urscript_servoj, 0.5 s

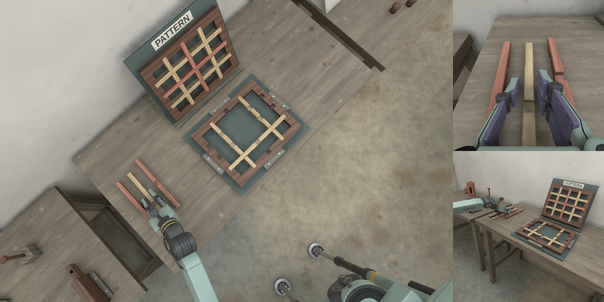R joints -80 80 89 99 125 40 -30, 882 253 31, 84 -1 -54, -2 -100 -1, 28. Torso joints 618. Base. Camera 655 91 1162, 14 -14 -98, -70 -72 0
servoj([-1.3881, 1.3899, 1.5487, 1.7323, 2.1788, 0.6955, -0.5157])
rq_move(195)
set_torso([0.618])
set_base([0.000, 0.000, 0.0000])

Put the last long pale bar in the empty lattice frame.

servoj([-1.3892, 1.3890, 1.5488, 1.7357, 2.1816, 0.6972, -0.5182])
rq_move(255)
set_base([0.000, 0.000, 0.0001])
